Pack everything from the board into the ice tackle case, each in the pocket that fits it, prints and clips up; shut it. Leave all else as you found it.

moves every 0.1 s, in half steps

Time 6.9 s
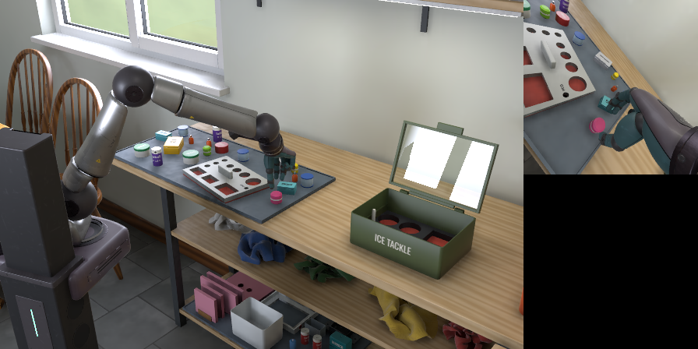C526 R505698642500600500537500593044t515517624i524576625m506577625r490540566l478539560e421610596

R499566498
R499552498t500504500i500498500m500498500r500501499l501500499
R497536497i500496500m500495500l501500500
R497520497t500504500i500495500
Rt500504500i500495500m500495500
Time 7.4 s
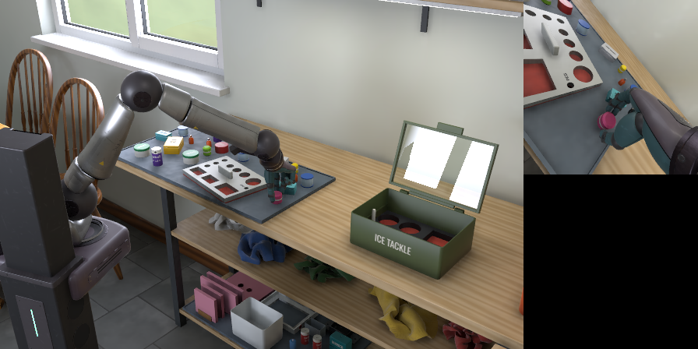C526 R505710642500600500537500593037t515521624i524573625m506573625r490541566l479539559e425613595

R498502499i500495500m500495500r500500501
Rt500504500i500495500m500495500
Rt500504500i500495500m500495500
R498496499t500501500i500499500m500499500
R498492499t500505499i500499499m500498499r500500498l500500499
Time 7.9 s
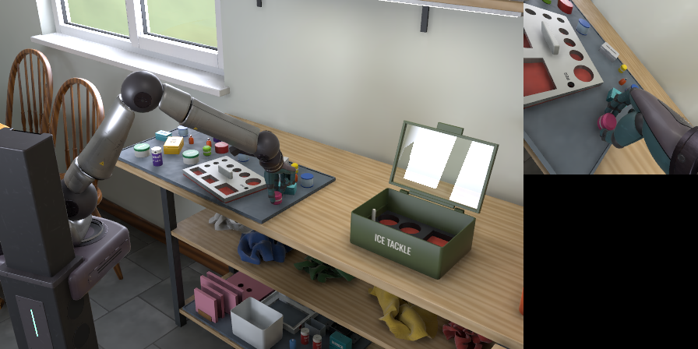C526 R505710642500600500537500593029t515523625i524568626m506568626r490540566l479539560e425613595

R498486499t500507498i499498499m500498498r500500497l500500497
R494470505t500509498i499496499m500496498
R487454517500502500500r500500497
R464444552t500507499r500500497l501501498
R441444589500502500500l501501498
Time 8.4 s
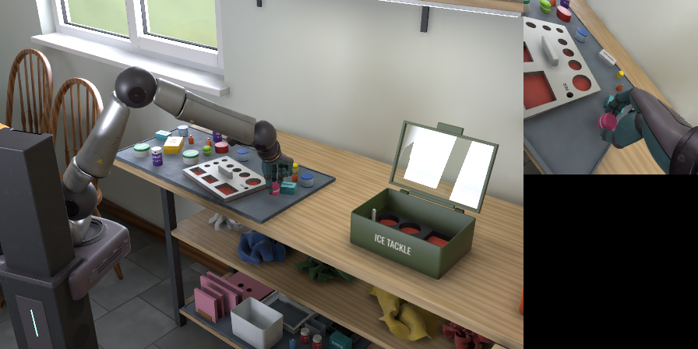C526 R502703646500600500538500592028t515525624i523568625m506568625r490540562l479540556e421611597

R419452622501502498500r500500497l501501498
R409462636500504500500l500500498
R409476634
R419490620r500501498l500501498
R435510596500502500500
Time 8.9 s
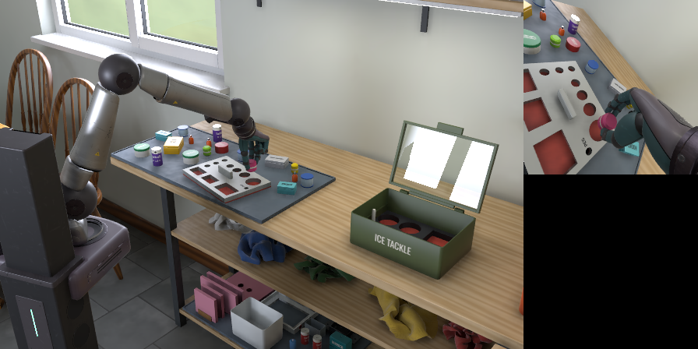C526 R485697673500600500540500592028t515525624i523568625m506568625r490541559l479541553e410605606

R453526570
R469532541r500501499
R486530519
R494518505
hold
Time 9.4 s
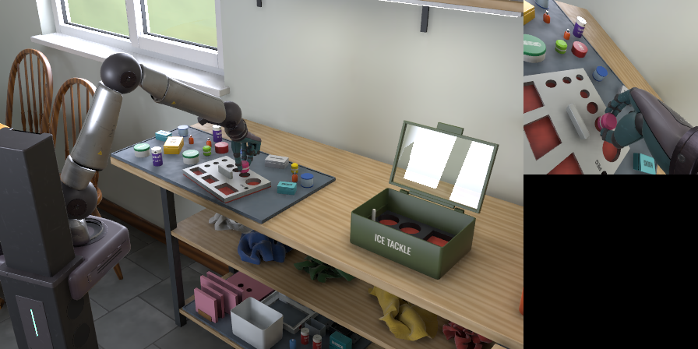C526 R480703680500600500541500591028t515525624i523568625m506568625r490542558l479541552e411606610

R499502498
hold
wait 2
R500506500502502501500
R502516501
R502522501
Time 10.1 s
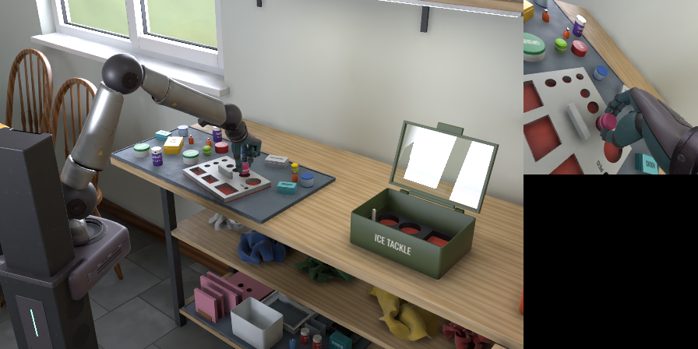C526 R481705680500600500541500591028t515525624i523568625m506568625r490542558l479541552e412607610

R502522501
R501518498
R499514498
R499510498
hold
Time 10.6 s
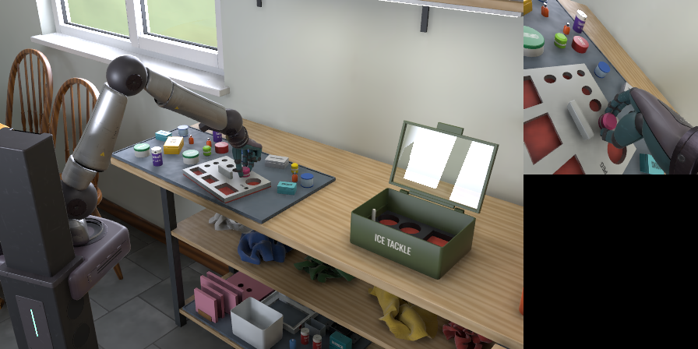C526 R481708680500600500541500591028t515525624i523568625m506568625r490542558l479541552e414608610

hold
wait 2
Rt501504500i500498500m500498500
R499500498t500501500i500499500m500499500
Rt500498500i500502500m500502500
R499498498t500496500i500504500m500504500
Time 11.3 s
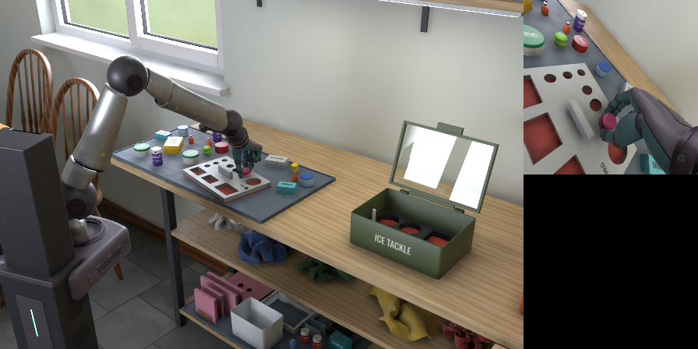C526 R481709680500600500541500591031t515523625i524569625m506569625r490542558l479541552e414608610

R498492499t500496500i500505500m500505500
R498484499t500499500i500501500m500501500r500500501l500500501
R498470499t500490500i500511500m500511500r500499504l500500502
R503454503l500499503
R524444524r500500504l500499503
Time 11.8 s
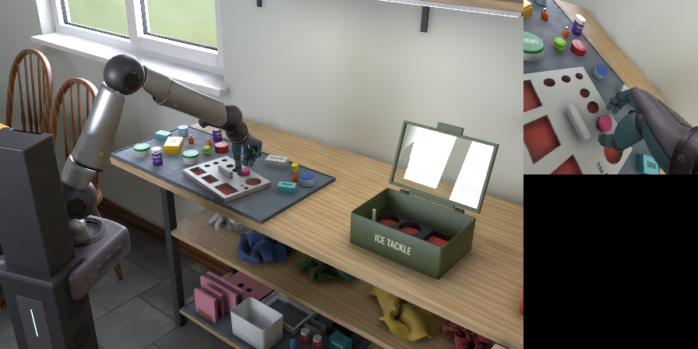C526 R481704681500600500541500591052t515513625i524581626m506581625r490541561l479541555e412607610

R550444550500498500500r499501503l500500503
R580460577r500500502l500500502
R598476595r500500502l500500502
R599494597499498498500
R589506590r500500502
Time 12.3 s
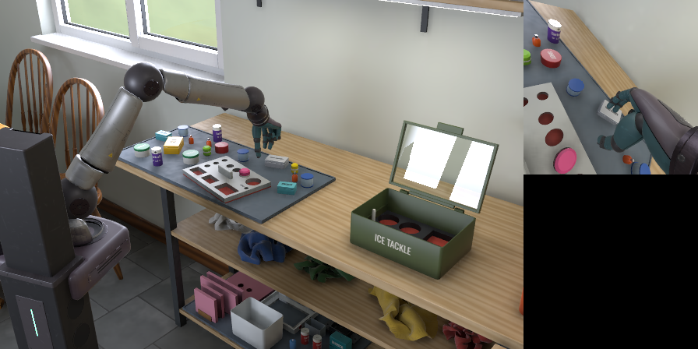C526 R499698697499600500540501592056t515511625i524582625m506582625r490541564l478540558e421615620

R568522567501498498500r500499501l500499501
R547534547r500499501
R526536526r500499501
R511530512l501500501
R501516502l501500501
